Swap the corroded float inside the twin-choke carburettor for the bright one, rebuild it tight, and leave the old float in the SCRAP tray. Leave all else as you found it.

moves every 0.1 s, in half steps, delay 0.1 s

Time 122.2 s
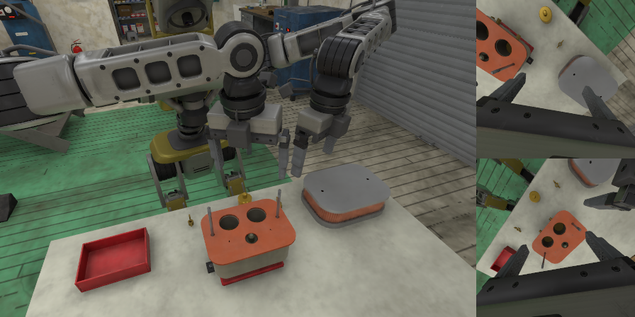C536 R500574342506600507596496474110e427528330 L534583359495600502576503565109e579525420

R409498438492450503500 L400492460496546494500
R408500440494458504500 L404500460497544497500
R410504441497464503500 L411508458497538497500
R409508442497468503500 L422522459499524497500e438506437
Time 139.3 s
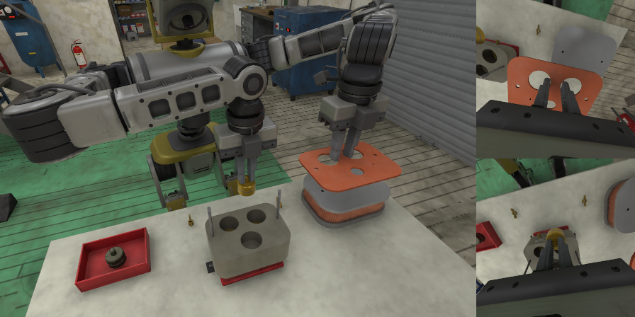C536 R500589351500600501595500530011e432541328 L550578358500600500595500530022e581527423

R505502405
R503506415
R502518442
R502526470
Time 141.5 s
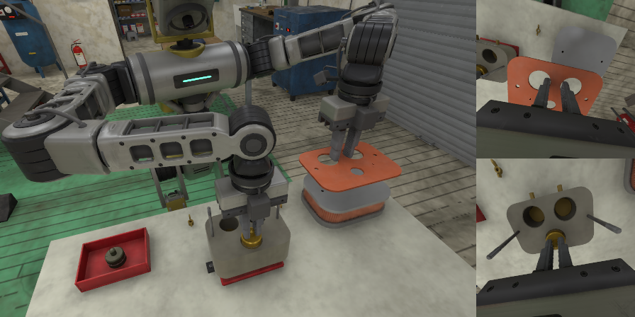C536 R502599327500600500595500530011e430547327 L550578358500600500595500530022e581527423

R500512500
R500510500
R500510500
R500510500
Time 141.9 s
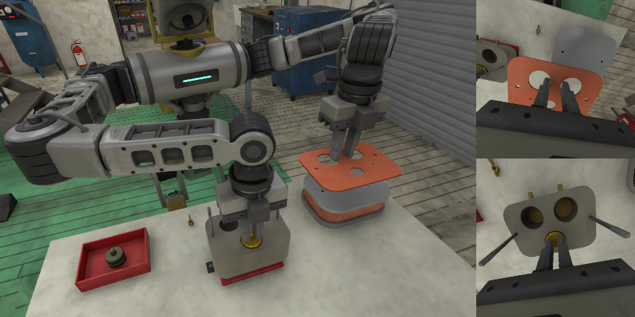C536 R502601327500600500595500530011e430548327 L550578358500600500595500530022e581527423

R500508500
hold
R500502500
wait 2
R500500500500500500530
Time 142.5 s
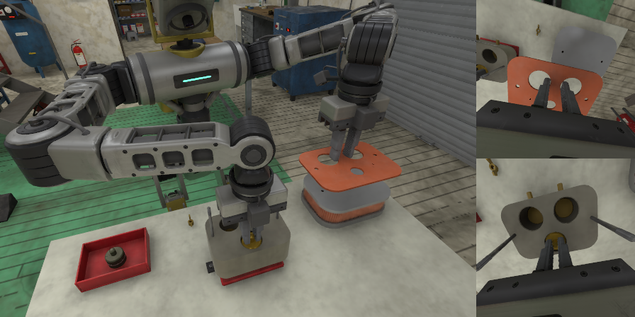C536 R502603327500600500595500530011e430549327 L550578358500600500595500530022e581527423

hold
hold
hold
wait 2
R500486500
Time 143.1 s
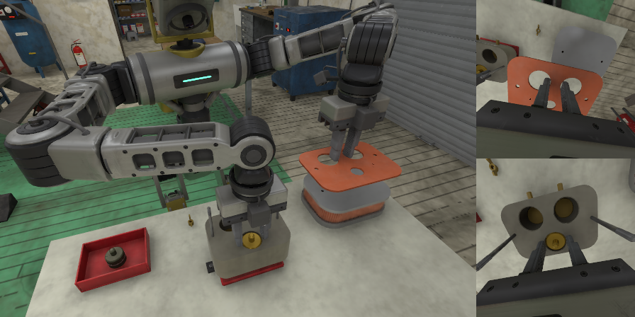C536 R502603327500600500595500530041e430549327 L550578358500600500595500530022e581527423

R500460500
R500432500 L486498496
R500412500 L464500487
R488406497 L438502476
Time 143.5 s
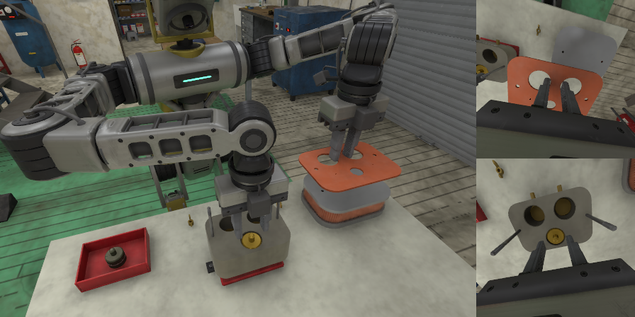C536 R502595327500600500595500530041e430545327 L549578358500600500595500531022e580527423

R468412493e477452503 L417502470
R443436485e451464499 L406502465
R420468479 L403502463
R406490476 L403502463e442484432
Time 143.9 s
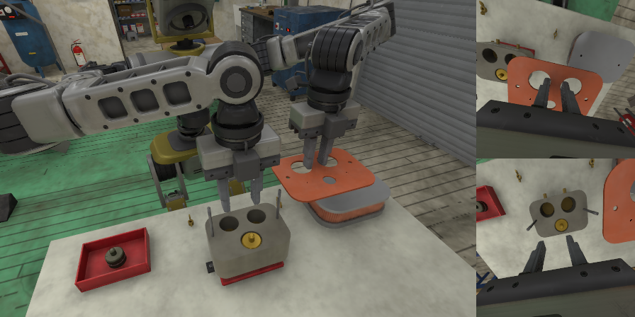C536 R495577325500600500595500530041e424536327 L532579352500600500595500530022e573525411

R402500476 L403502463500502500500
R403502477 L406500465
R405502478 L407502468
R417502480 L421502471
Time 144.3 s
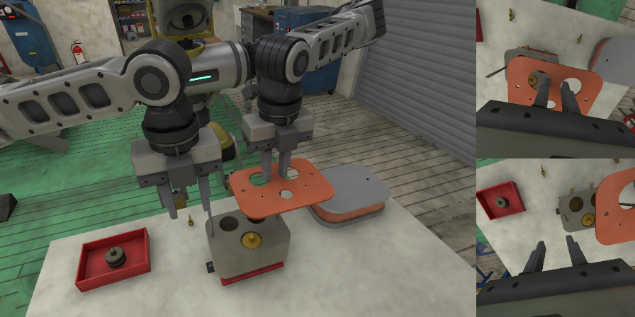C536 R475575320501600500595499530041e405538327 L511579344500600501596499530022e560523397

R439502485 L442502478
R464500492 L468500489
L489500495
hold
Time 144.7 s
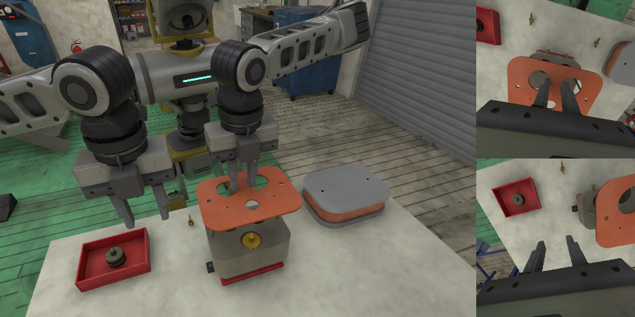C536 R461576317500600500595499530041e392540330 L498580339500600500595500530022e550523389

hold
hold
L502502501
L502508501
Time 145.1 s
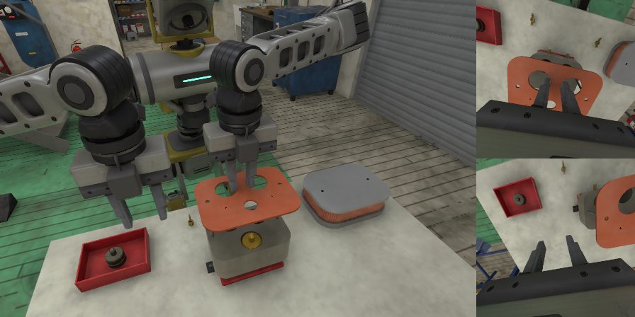C536 R461576317500600500595500530041e392540330 L498580339500600500596500530022e550523389

L502512501500498500500
L500512500
L500512500e498498499
L500516500
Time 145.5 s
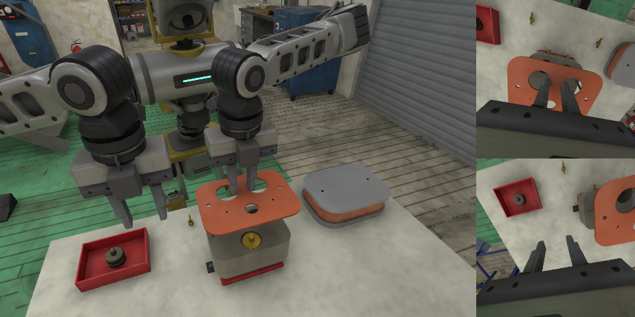C536 R461576317500600500595500530041e392540330 L498582339500600500595500530022e550524389

R498500499 L500520500
L500528500
L500538500
L500546500
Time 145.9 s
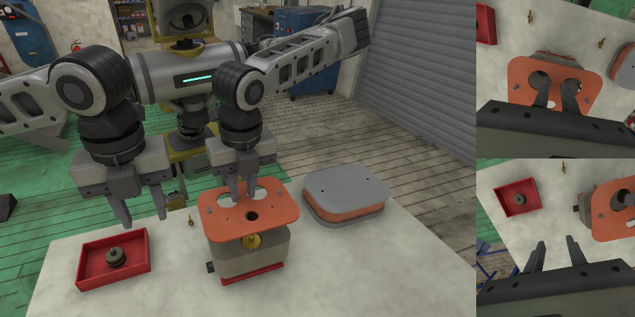C536 R460576317500600500595500530041e392540330 L498588339500600500595500530022e550525388

L500550500
L500550500
L500540500
L500528500
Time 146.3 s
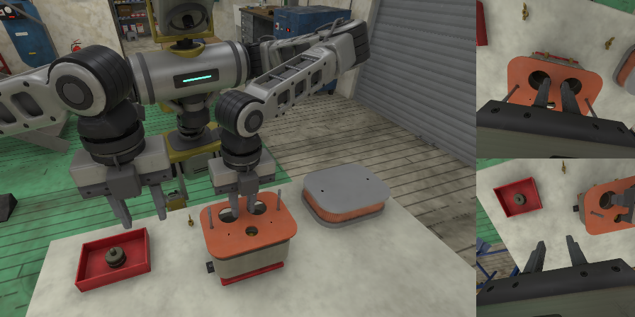C536 R460576317500600500595500530041e392540330 L498598339500600500595500530022e551530386

L500520500
L500516500
L500508500
hold
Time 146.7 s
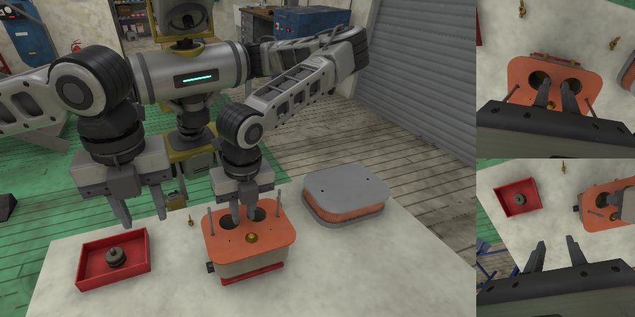C536 R460576317500600500595500530041e392540330 L498603339500600500595500530022e551533386

hold
R500500500500500500540 L500500500500500500526
R500500500500500500540
R500500500500500500540
R500500500500500500533
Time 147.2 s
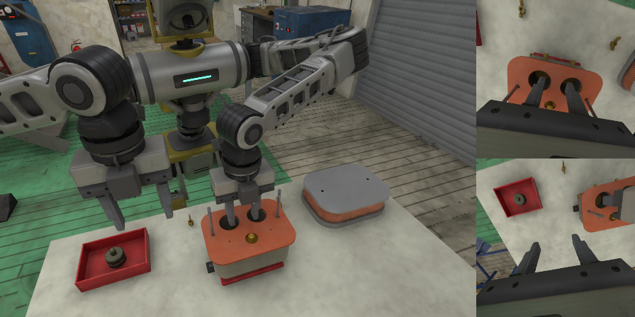C536 R460576317500600500595500530077e392540330 L498603339500600500595500530048e551533386

hold
hold
hold
hold
L502484501
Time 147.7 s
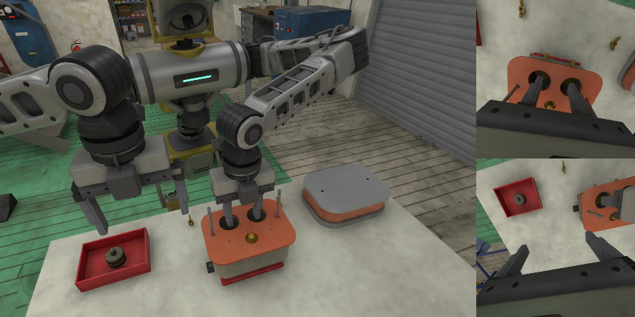C536 R460576317500600500595500530110e392540330 L498603339500600500595500530048e551533386

L501460503
R514498508500506500500 L505438513e506462518
R538496523501518498500 L511424531
R565494536503530497500 L533428544502492501500
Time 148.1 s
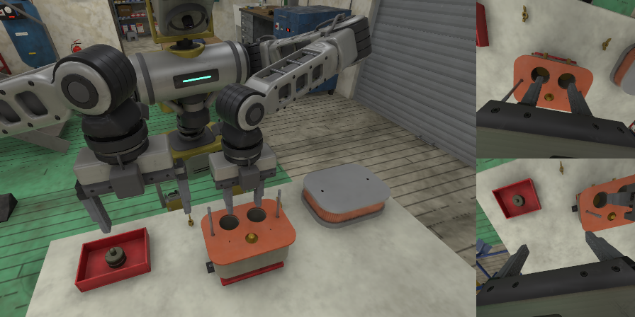C536 R462576318500600500596500527110e393540329 L499593341500600500595500530048e552529388

R586494547505538498500e572478489 L564446549501478503500
R595494553505542498500 L586466547502466505500
R596494556506544496500 L600482542504458506500
R595494557506546496500 L601492538504454506500
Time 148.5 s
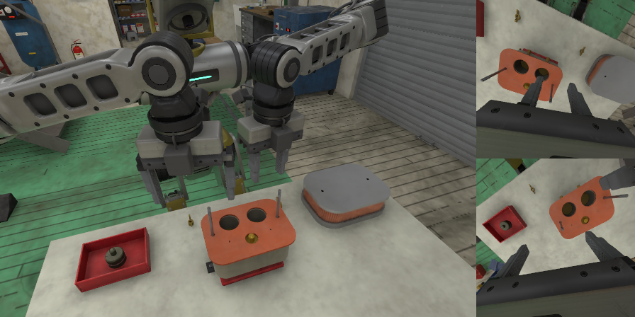C536 R481574328503600503600498498110e407536327 L514582351497600500588502548048e564523400

R595496557506548496500 L604496537504454506500e557506580
R592498560506548496500 L606500538505454504500
R591500562506548496500 L604502537505454504500
R590502564506548496500 L601508538504454506500
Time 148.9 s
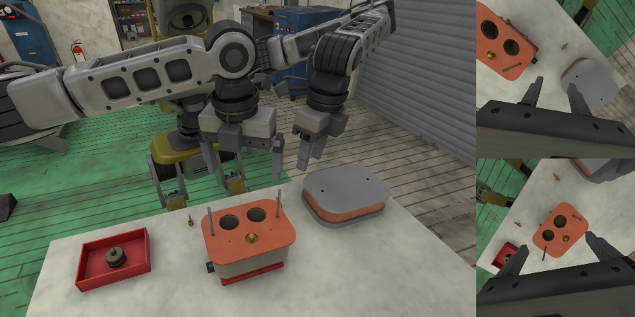C536 R501573341507600506593496463110e425533328 L536582359492600501566504575048e577525418

R590502566507548494500 L603516539504454506500
R588502565507550494500 L600524540504452506500e528528577
R588502563506550496500 L598532541504452506500e521528574
R583514561506550496500e570492540 L595536542502452505500e516530570
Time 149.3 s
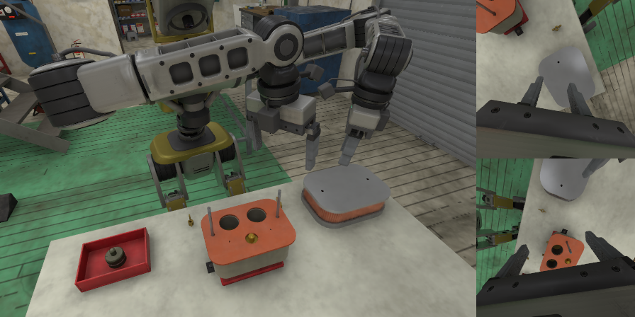C536 R521574355512599507573496432110e442531334 L558586368487599500535504594048e585531435

R574536555506548496500e559500536 L595538542505452504500
R555562538506542496500e542522520 L593538541505452504500
R529588519506532496500e521536502 L593540541504452506500
R510604506503526497500e504544491 L590544540502452505500
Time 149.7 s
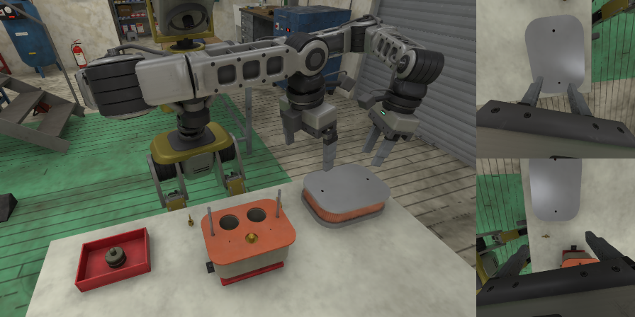C536 R535584365517598507547498412110e456532341 L579594377483598497499502600048e588538449

R502608501503522497500 L580548536502454505500
R500594500503518497500 L561552526503466503500
R499572497503514499500 L535552515502484501500
R498544499500508500500 L513540505
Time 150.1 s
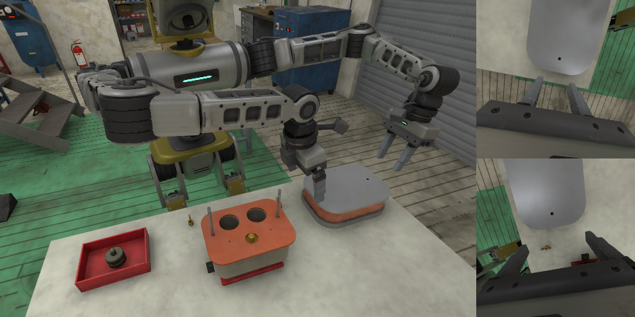C536 R536605366519598507532500405110e457542339 L594605384480598494470500595048e588544457

R500518500 L504520502
L500504500
hold
hold
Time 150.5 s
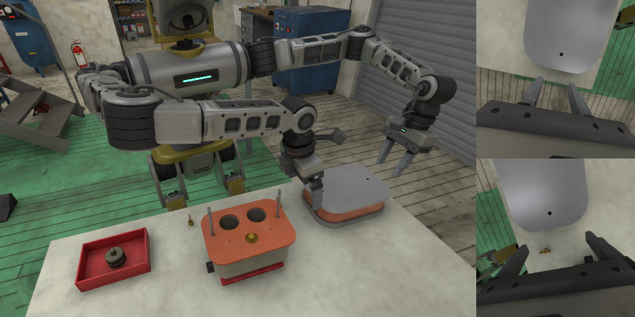C536 R536609366520598506530500405110e458544339 L595609385480598494470500595048e588545457

hold
L500500500500500500540
L500500500500500500540
L500500500500500500540
L500500500500500500529
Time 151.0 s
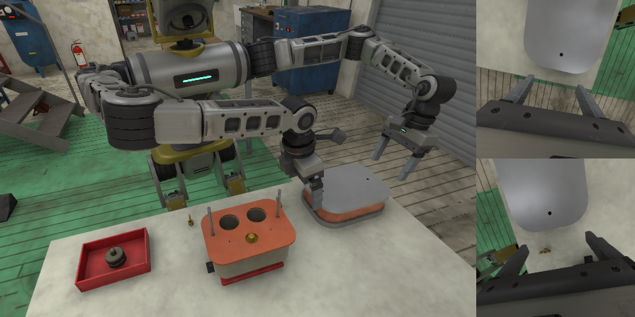C536 R536609366520598506530500405110e458544339 L595609384480598494470500595089e588545457

hold
hold
R500504500 L500502500
R500520500 L498520499
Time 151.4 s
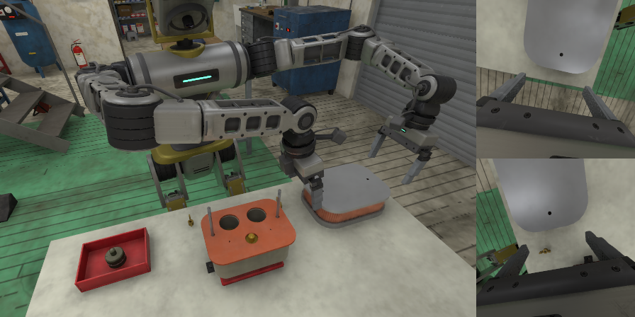C536 R536609366520598506530500405110e458544339 L595609384480598494470500595110e588545457

R502540501 L496540498
R504552502 L496552498
R506556502 L496556498
R506552502501502498500 L494554498
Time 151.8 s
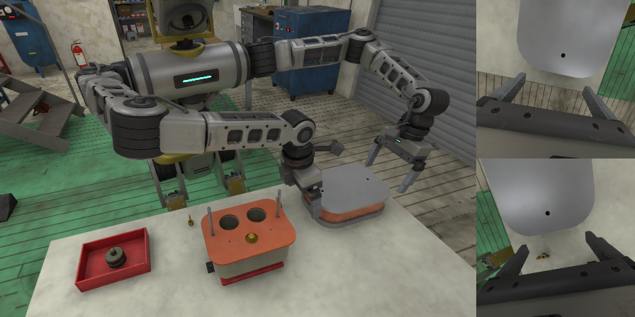C536 R536618366519598506530500405110e459548340 L595617384480598494470500595110e588546456

R505548504 L494548498
R507538503500500500500 L491538496
R511528505 L486528496
R517514505 L483514495
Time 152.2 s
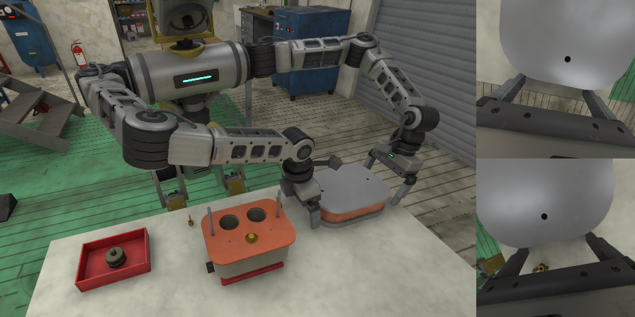C536 R538627366520598506530500404110e461554341 L593627383480598494470500595110e589549453

R521504507 L481504494
R521498507 L479500493
R521498507 L479500493
R527498509 L473500491e500494489
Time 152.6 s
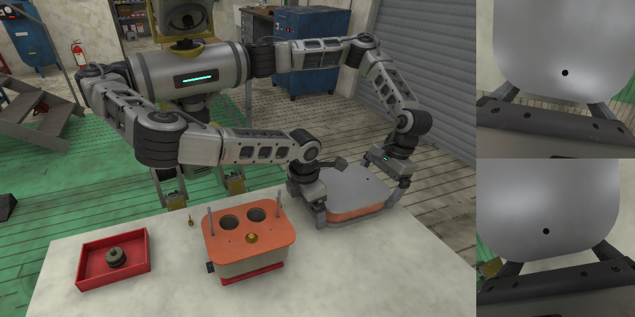C536 R541629367518598506530500405110e464556344 L590628383481598494470500595110e589549452

R532498511 L466500488
R534500512
L464500487498502510500
R533500514
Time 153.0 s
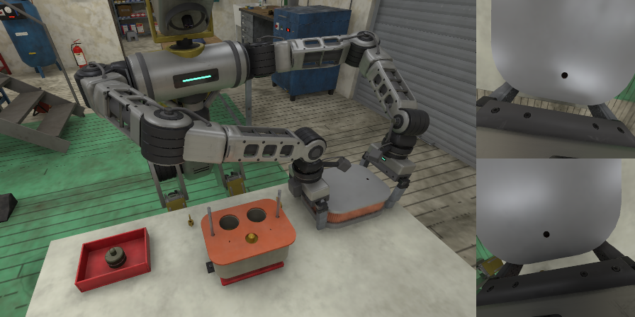C536 R541629367514599505530500405110e466556346 L590628383485599495469500595110e589548452

hold
R533496514 L464498487
R533484514 L464484487
R533468514 L464468487
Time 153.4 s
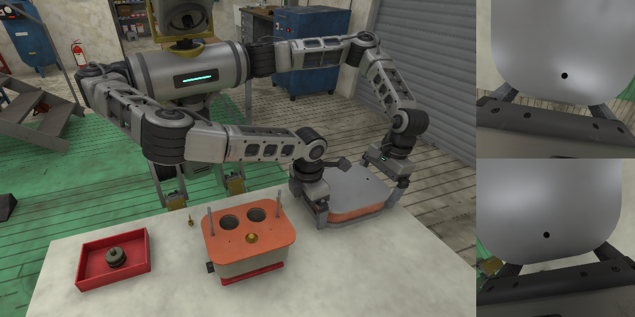C536 R541629367514599505530500405110e466556346 L590628383485599495469500595110e589548452

R530448512 L462450486
R525432513 L458440487
R522416509 L453426482
R520404509 L451414482
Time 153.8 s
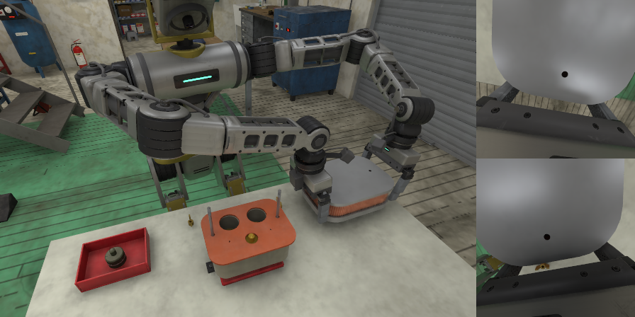C536 R541620366513599504530500405110e466552345 L589619382486599495469500595110e589546454

R518396508 L449406481
R517396507 L449404481e497472497
R519396506 L449404481
R517396507 L449406481
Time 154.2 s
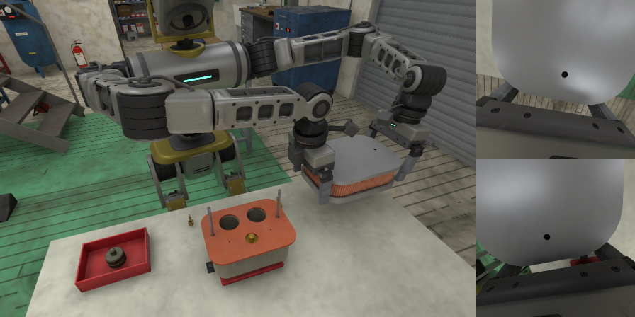C536 R538601365513599504530500405110e462542343 L586600380486599495469500595110e588542455

R515398506 L446406479
R508402501 L441410475
R492416492 L423422466
R477432482 L408438457e491460459
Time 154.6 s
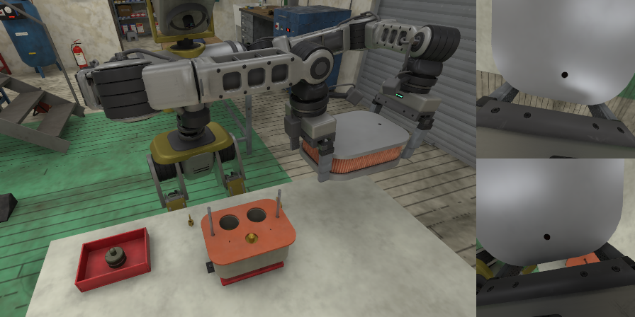C536 R533583362512599504530500405110e458533342 L582582377486599495469500595110e587537452

R463456474 L396462448e490464452
R459474470 L389480445
R455484468 L385492443
R455488468 L385494443
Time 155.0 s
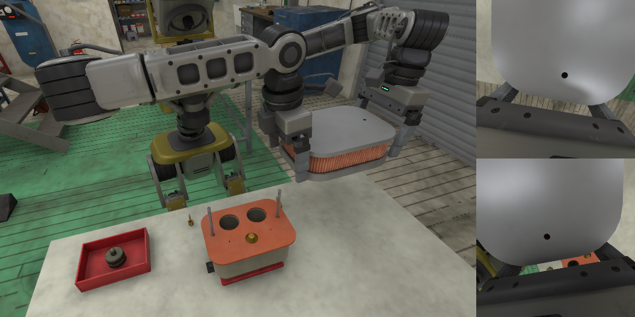C536 R519577353512599505530501405110e444530335 L567576368486599496469500595110e586530443

R455490468 L385494443
R455490468e420506479 L385494443e478476434
R455488468e422506485 L384494445
R455488468e422510489 L384494445
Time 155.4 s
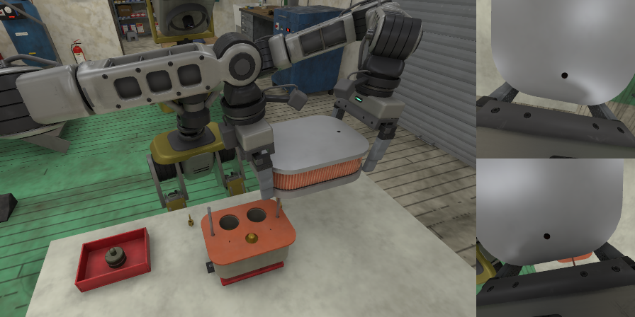C536 R502577343513599505530501405110e427531329 L551576358486599496470500595110e582525430

R455490468e422514493 L384494445
R454490465503500484500 L385494443
R455490468 L384492445494500515500
R460492470 L389494449
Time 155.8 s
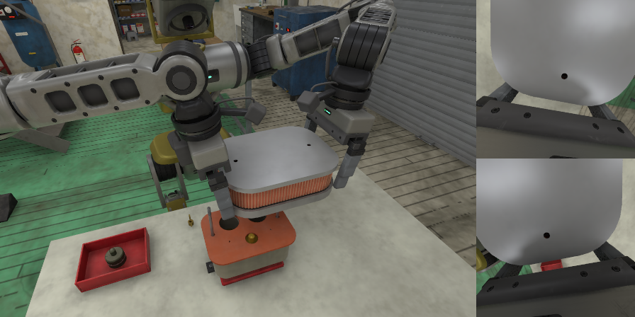C536 R486578332513599505530501405110e409533328 L534577348486599496470499595110e575521416

R477496482 L409496459
R499500493 L428500470
R516498504 L447498482
hold
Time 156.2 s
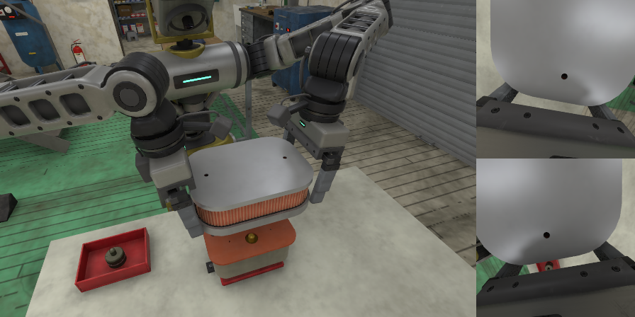C536 R476579326513599505530501405110e398536329 L524579342486599496470499595110e568521407

L460490492
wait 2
R531492515 L460492492
R531494515 L459494494495500513500
R532496516 L461496495
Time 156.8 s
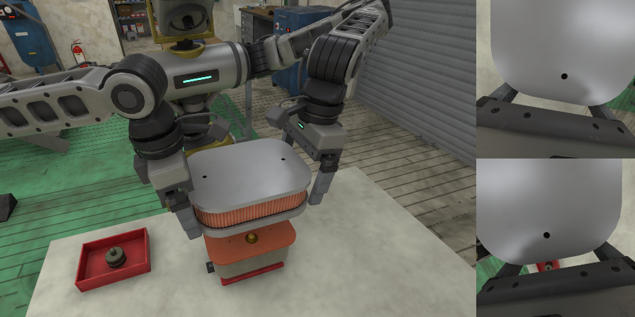C536 R475580326513599505530501405110e397537329 L524579342486599496470500595110e568521406

R532498516 L461496495
R532498516 L462498493
R531498515 L460498492
R531498515 L460498492
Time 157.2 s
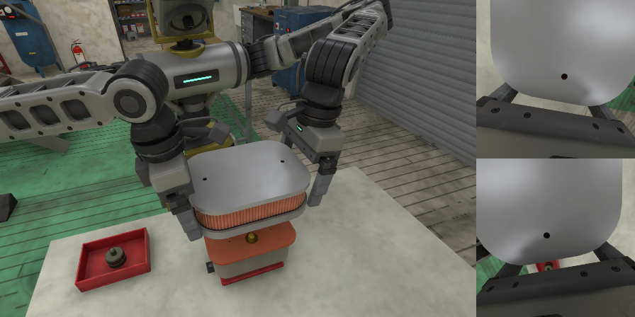C536 R475581326513599505530501405110e397538329 L524581342487599496470499595110e568522406

R531500515 L460500492
R531500513 L463500491e497500497
R533498514 L463498491
hold
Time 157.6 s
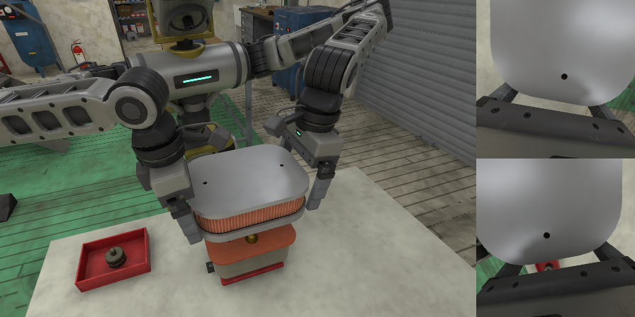C536 R475584327513599505530501405110e397539328 L524583342487599496470499595110e568522406

hold
L460490492
hold
R531492513 L460492492
R533502514 L463502491
R533514514 L463514491
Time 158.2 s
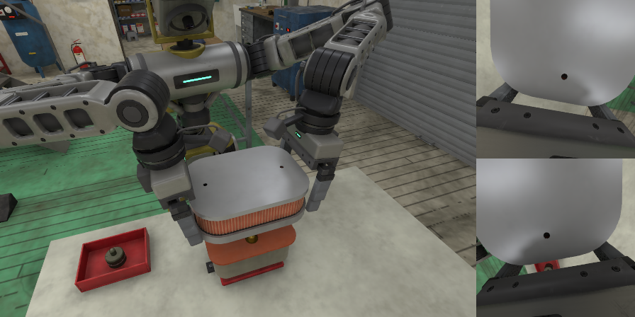C536 R475584327513599505530501405110e397539328 L524584342487599496470499595110e568522406

R533522514 L463522491
R531522513 L460522492
R531520513 L460520492
R533520514 L460522492
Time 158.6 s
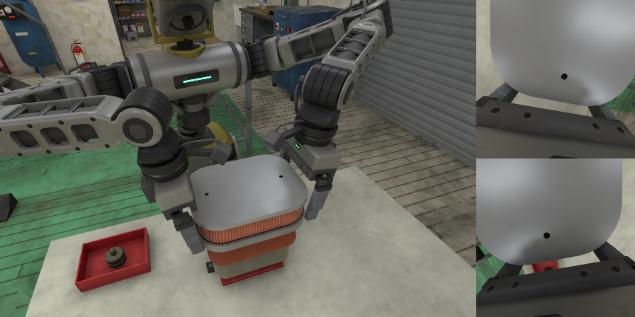C536 R475590327513599505530501405110e396542328 L524590342487599496470499595110e568524405

R533520514e501510498 L463522491
R533520514e501510498 L463520491
R531516513e501512498 L460516492
R531512513e498510499 L460512492
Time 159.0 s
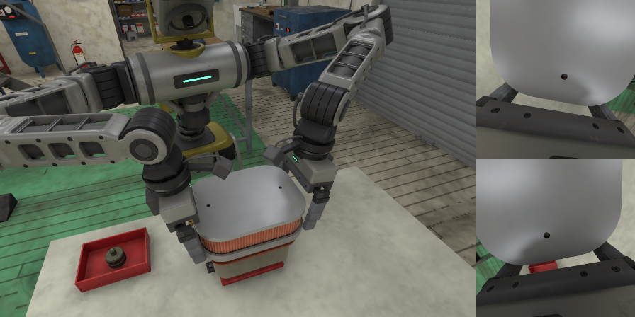C536 R475597327513599505530501405110e396544328 L524597342487599496470499595110e569527403

R533508514 L461510490
R531504513 L464506492
R518496510 L478498495
R498494504 L495496502
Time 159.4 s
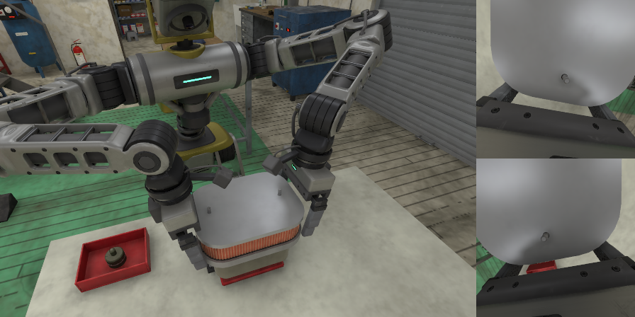C536 R475601327513599505530500405110e396545328 L524601342487599496470500595110e569529403

R480490496 L516492509
R458488491 L537486515
R447488491502498496500 L549488523498502504500
R446490499501490498500 L547490528499510502500e526498541
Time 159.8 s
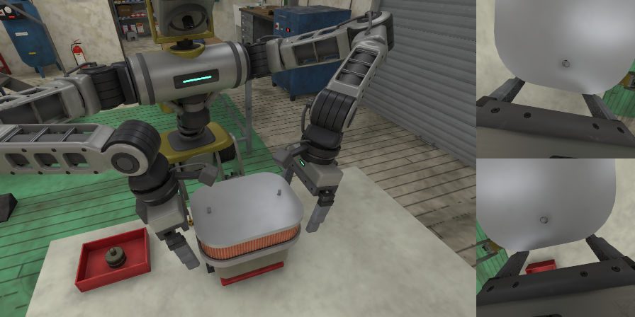C536 R471600326519598506530500405110e388546330 L527599344481598494470500595110e573530408

R454494517497472501500 L530494537499528497500
R464502535492452503500 L513502542498548495500
R470508546491444505500 L500508546496556494500
R474510552493442506500 L495510548497558492500
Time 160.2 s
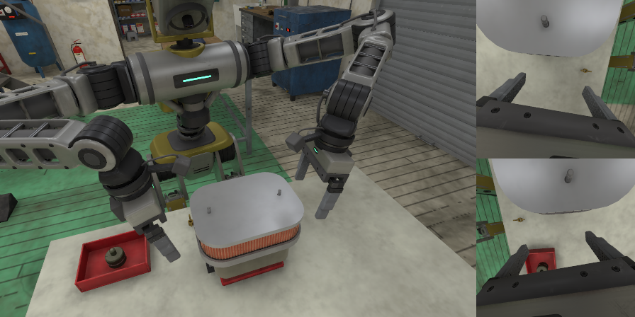C536 R461599329517598507549498413110e379547334 L534598351482598496490502599110e578531415

R472512556493442506500 L494510550495558491500
R473512554494442504500 L494512550497558492500e510500522
R478514552492442503500 L491514546497558492500e505500513
R484518549491442505500 L488518538497558492500e504504506
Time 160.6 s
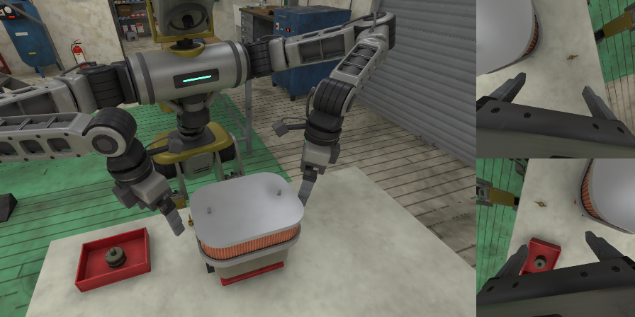C536 R455601341511599508582496442110e377548335 L533601362487599500534504594110e581532420

R494524545493442506500 L483524534496558494500e501506498
R505528541494442504500 L481528529496558494500
R512532538494442504500e539502479 L478534521497558492500
R520536535492444503500 L474538515497558492500
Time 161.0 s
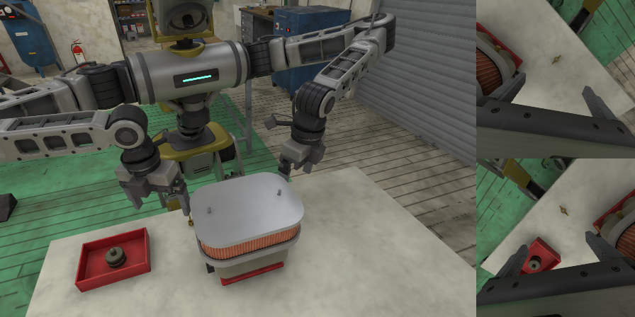C536 R453606350505600505598496483110e380549334 L530606370493600501571504570110e581533420

R535538530492450503500 L471542512497558492500
R547540526494456504500 L474542511496552494500
R542542518497472503500 L482542507497536497500e487512473
R528540510500488500500 L490538502499518497500
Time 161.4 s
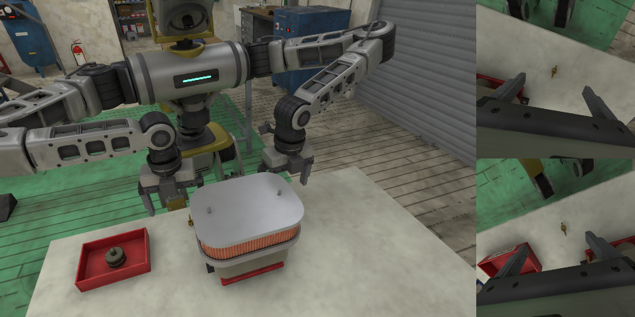C536 R460615357500600500598500522110e395552328 L524615372499600501594501534110e579536413

R512526503500496500500 L494522500
L498506499500500500500
hold
hold
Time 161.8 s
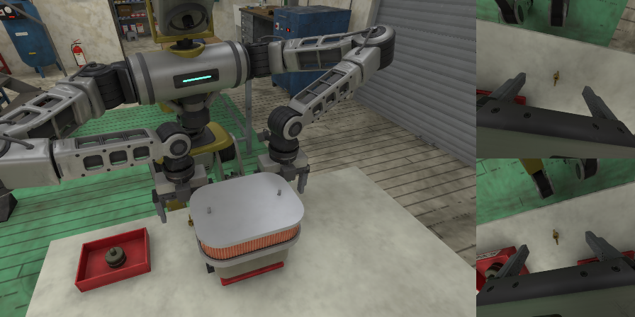C536 R464620358500600500596500528110e400555326 L522620373500600500596500526110e577538410

R500506500501500498460 L502508501500500500460
R500514500501500498460 L502516501500500500460
R500518500500500500460 L500518500500500500460
R500518500500500500466 L500518500500500500469
